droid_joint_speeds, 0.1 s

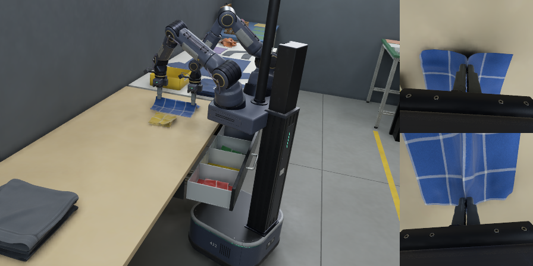R joints -56 65 -29 106 22 28 -2, 374 32 854, -1 0 -100, 35 -94 0, 2. L joints -5 64 4 74 -32 49 51, 571 106 853, 1 0 -100, 35 -94 1, 2. Torso joints 580. Base. Camera -880 1708 1633, 52 -74 -42, -79 -61 8

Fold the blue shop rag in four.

[-0.17, -0.10, -0.07, -0.03, -0.02, 0.19, 0.13, 1.00, 0.04, -0.20, 0.01, 0.12, 0.03, 0.07, -0.07, 1.00, 0.000, 0.000, 0.000, 0.00]
